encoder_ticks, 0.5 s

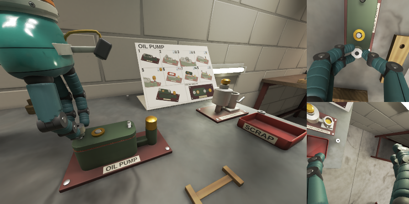R joints 60 97 -11 118 -99 96 -92, 474 -410 1133, 53 -20 -82, 52 -70 50, 126, tips 0 -75 146, 12 74 147, -12 74 147. L joints 89 62 -65 135 -94 90 -65, 345 131 916, 6 -2 -100, -92 -39 -5, 11, tips 0 15 145, 12 -14 146, -12 -12 146. Torso joints 446. Base. Camera 197 -2 1022, 92 -1 -39, -2 -100 0
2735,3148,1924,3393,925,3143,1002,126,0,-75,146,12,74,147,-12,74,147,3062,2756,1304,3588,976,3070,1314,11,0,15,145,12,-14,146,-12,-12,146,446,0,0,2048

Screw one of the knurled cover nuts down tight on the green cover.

2739,3146,1922,3392,923,3145,1002,126,0,-75,146,12,74,147,-12,74,147,3057,2784,1306,3561,1017,3034,504,0,0,2,139,12,-1,141,-12,-3,142,446,0,0,2048
